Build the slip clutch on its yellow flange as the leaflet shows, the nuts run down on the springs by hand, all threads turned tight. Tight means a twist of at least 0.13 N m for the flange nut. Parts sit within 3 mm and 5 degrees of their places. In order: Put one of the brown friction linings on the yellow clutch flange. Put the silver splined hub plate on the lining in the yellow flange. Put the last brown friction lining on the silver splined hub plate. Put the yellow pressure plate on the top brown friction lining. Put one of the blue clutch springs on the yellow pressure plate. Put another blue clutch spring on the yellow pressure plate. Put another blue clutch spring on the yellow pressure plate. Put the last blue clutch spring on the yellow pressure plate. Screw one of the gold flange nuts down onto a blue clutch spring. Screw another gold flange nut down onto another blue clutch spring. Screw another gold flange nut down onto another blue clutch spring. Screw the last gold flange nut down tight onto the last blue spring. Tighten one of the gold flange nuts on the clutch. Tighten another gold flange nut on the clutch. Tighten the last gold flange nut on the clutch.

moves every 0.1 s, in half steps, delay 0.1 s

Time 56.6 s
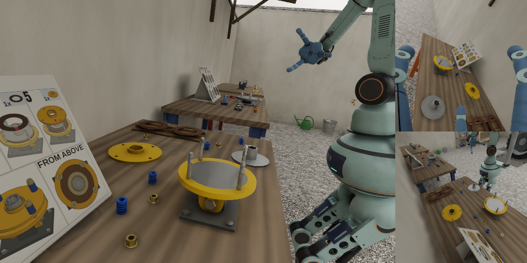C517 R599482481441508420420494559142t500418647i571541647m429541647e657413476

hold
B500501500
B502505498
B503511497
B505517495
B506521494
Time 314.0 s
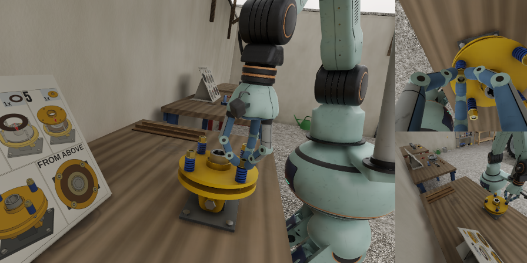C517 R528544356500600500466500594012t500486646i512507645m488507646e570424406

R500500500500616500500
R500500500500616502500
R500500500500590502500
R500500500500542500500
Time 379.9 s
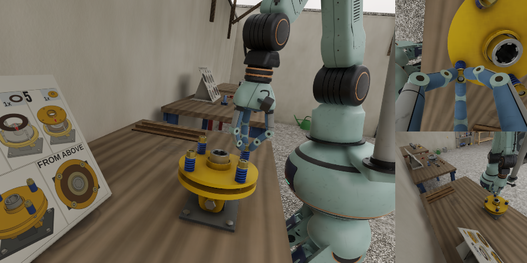C517 R534545382500600500411499546011t500486645i512506645m488506645e579418420

hold
R500496498500504498500
hold
R500498498500504500500
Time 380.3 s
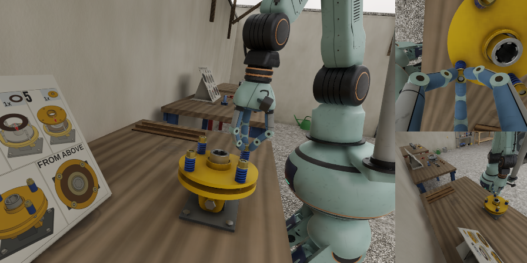C517 R534545382500600500412500547011t500486645i512506645m488506645e579418420

R500498498500506500500
hold
R500496498500504500500
R500496498500504500500
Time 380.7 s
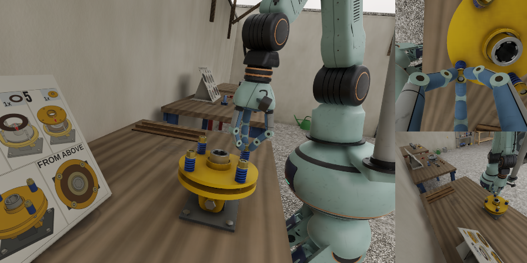C517 R534545382500600500413500548011t500486645i512506645m488506645e579418420

R500498498500506500500
hold
hold
R500496498500504500500
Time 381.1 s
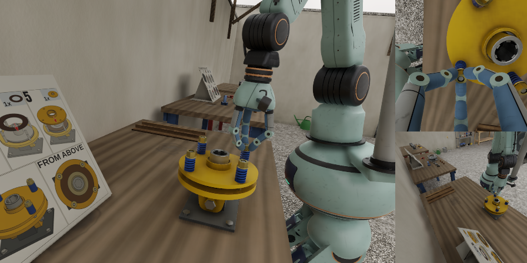C517 R534545382500600500413500550011t500486645i512506645m488506645e579418420

R500496498500506500500
hold
hold
R500498498500506500500
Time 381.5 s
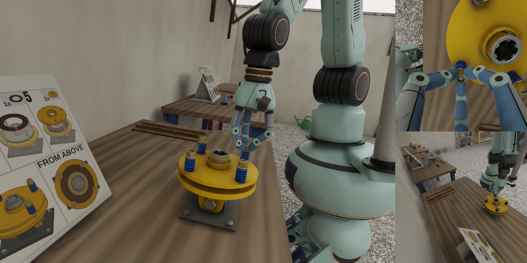C517 R534545382500600500414500551011t500486645i512506645m489507645e579418420

hold
hold
R500498498500506500500
hold
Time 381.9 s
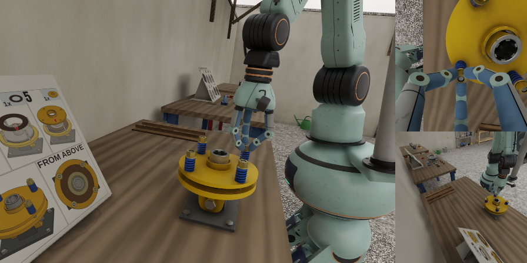C517 R534545382500600500415500553011t500486645i512506645m489507645e579418420

Rt501527482i460489467
R500498498500504500500t501527482
R500498498500506500500t501527482
Rt501527482
R500498498500506498500t501527482m529471466
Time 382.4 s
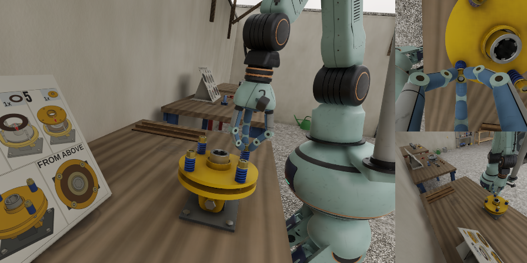C517 R534545382500600500416499554011t500486645i512505645m489507645e579418420

Rt501527481i460490466
R500498498500504500500t501527482
Rt501527482
Rt501527482
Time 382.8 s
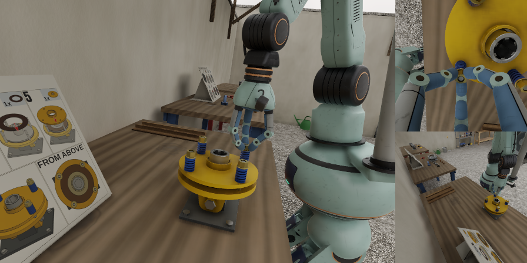C517 R534545382500600500416500555011t500486645i512506645m489507645e579418420

Rt501521487i467489474m527477474
R500496498t500508496i488497494m509491494
Rt500499500i501501500m499500500
Rt500497500i502502500m497501500
Rt500495500i503503500m496501500
Rt500493500i506505500m494502500
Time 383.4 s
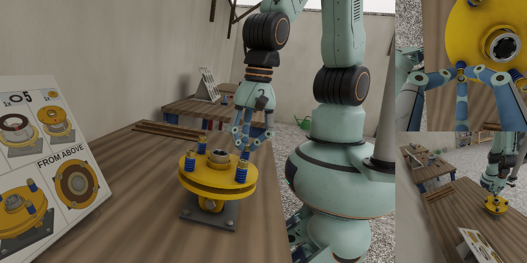C517 R534544382500600500417500556017t500483645i514506646m486510646e579417420

Rt500494501i505504501m493502500
Rt500497501m495502501
R500498500m498501501
R500480500
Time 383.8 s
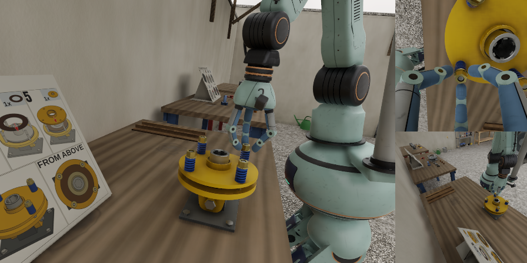C517 R534544382500600500417500556029t500477646i519510646m480512646e579417421

R493462497498496502500i500501500
R466458484494486509500
R435466465491474516500
R411484449493466516500
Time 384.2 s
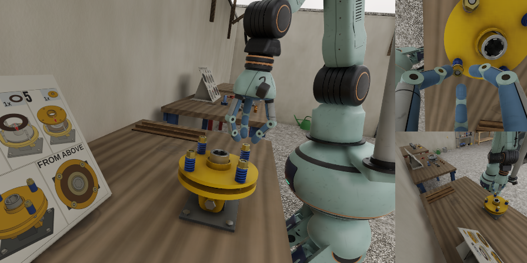C517 R529537379495600497413497550029t500477646i519511646m480512647e581416422

R401498439498462511500
R405504438506464497500
R414504445510468488500
R438512461510476488500
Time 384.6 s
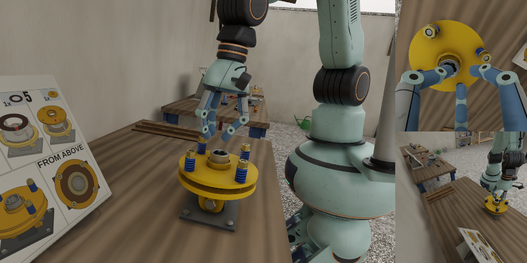C517 R508536366494600496403496525029t500477646i519511646m480512647e566425411

R463520478506484491500
R484514491501492496500
hold
hold
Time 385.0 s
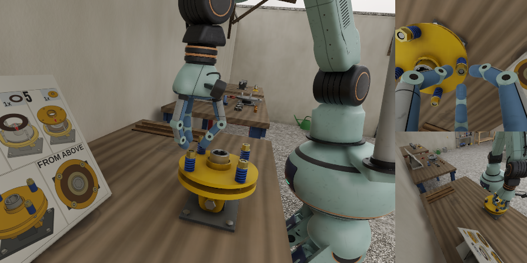C517 R501539362501600500401501514029t500477646i519511646m480512647e560430407

hold
R500512500
R500522502500498500500
R500526502
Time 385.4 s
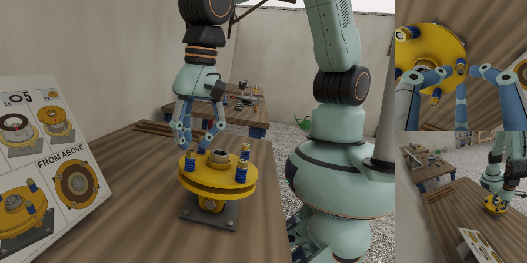C517 R501541362500600500401500514029t500477646i519511646m480512647e559430407

R500522502
R500514502
hold
hold
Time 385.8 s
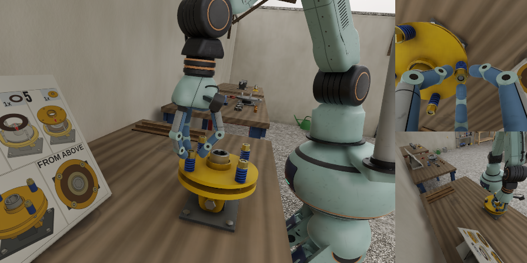C517 R501545362500600500401500513029t500477646i519511646m480512647e558431406

hold
Rt500511501i490494501m511494500
hold
Rt500506500i495497500m505497499
Rt500509495i488493493m512492493
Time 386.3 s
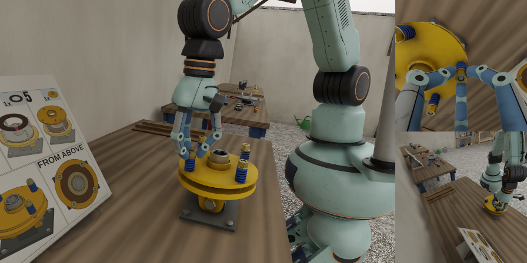C517 R501544362500600500401500513014t500485648i513508648m487508648e558431406

Rt500518489i478487484m523486484
Rt500523485i472484477m529483477
R500498500500506502500t500521487i473485480m528484479
R500498500500518502500t500522487i473484479m528483478
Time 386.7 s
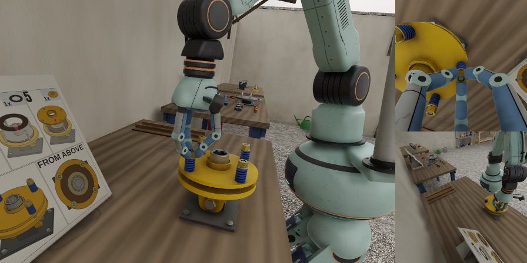C517 R501545362500600500401500514011t500487646i511507646m488507646e558431406

R500498500500526500500
R498498500500528500500
R500498498500522500500
R500498498t500525483i468485474m529479474
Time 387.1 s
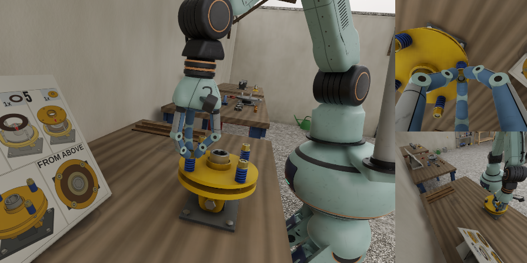C517 R501545362500600500405500532011t500487646i513505646m490508646e558431406

Rt500528481i464484470m532477470
R500498498500502500500t500530478i461482465m534475465
hold
Ri461483465
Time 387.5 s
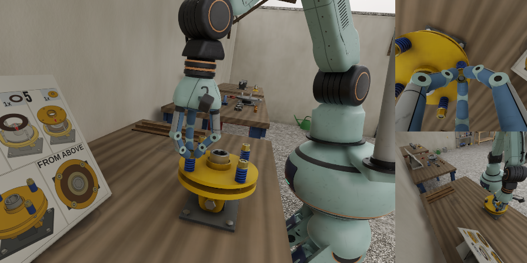C517 R501545362500600500406500535010t500487646i513505646m490509646e558431406

R498498498500506500500
R498498498500520500500
R498498498500524500500
R498498498500514500500m533473465
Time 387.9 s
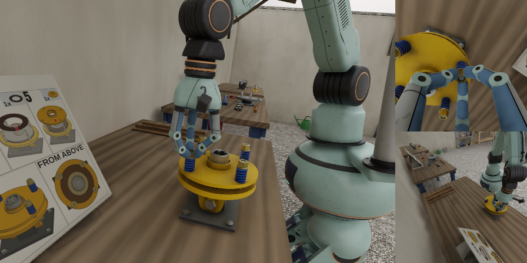C517 R501545362500600500410500543010t500487645i513504646m490509646e558431406

hold
Ri460485465
hold
hold
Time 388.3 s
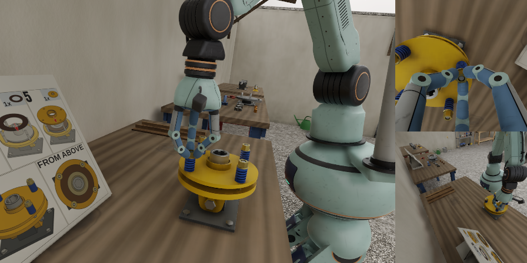C517 R501545362499600500411500546010t500487645i513504646m490509646e558431406

hold
R498498498500502498500t501530479m532472465
hold
Rt501530479i459486465m532471465
R498498498500502500500
hold
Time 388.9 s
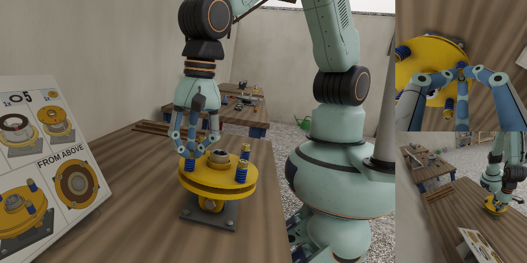C517 R501545362500600500412500547010t500487646i513505646m490509646e558431406

hold
hold
R500498498500502500500
Rt501530478i459487464m532470464
hold
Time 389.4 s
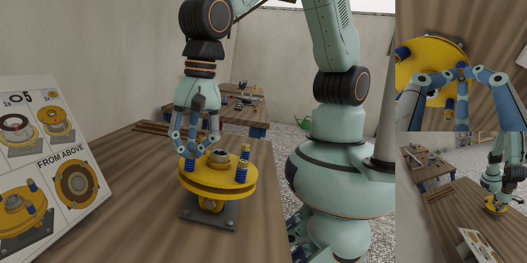C517 R501545362500600500412500547010t500487645i513505646m490509646e558431406

hold
R498498498500502500500t501530479m532470464
hold
hold
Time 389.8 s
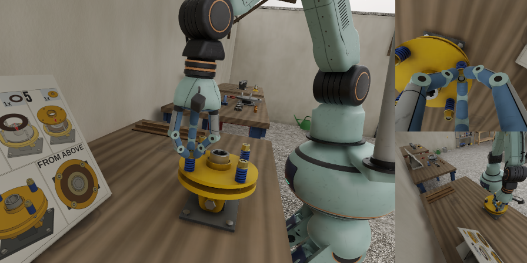C517 R501545362500600500412500548010t500487645i512505646m490508646e558431406

R498498498500502498500
hold
R500498498500502500500t501530479i459487464
Rt501530479m532470464
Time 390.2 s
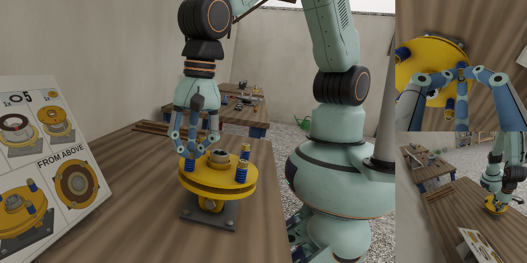C517 R501545362500600500412500548010t500487645i512505646m489508646e558431406

R498498498500502500500t501530479
Rt501530479m532469463
R500498500500502500500t501530478i459488464
Rt501530479
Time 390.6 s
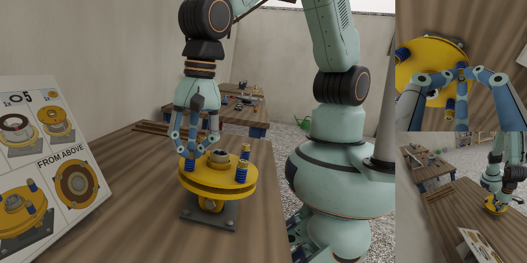C517 R501545362500600500413500549010t500487645i512506646m489508646e558431406

Rt501530479
Rt501530479
Rt501529479m532469463
Rt501529479
Rt501530479
Rt501530479
Rt501530479i458488464
R500496500t501530479
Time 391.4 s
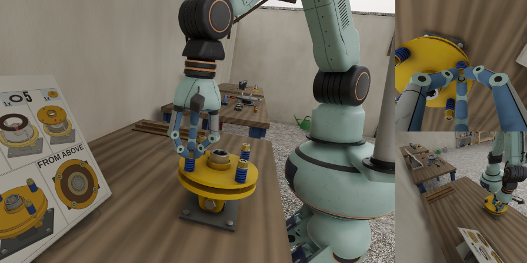C517 R501545362500600500413500549010t500487645i512506646m489508646e558431406

Rt502530479
Rt502529479m532469463
Rt502529479
Rt502529479
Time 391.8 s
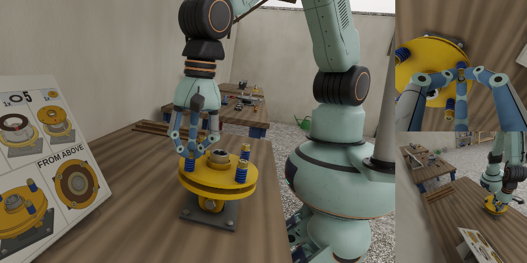C517 R501545362500600500413500549010t500487645i511507646m489507646e558431406

R500496500500506500500t502530479
R500496500500524500500t502530479
R500496500500540500500t502530479
R500496500500530498500t502530479
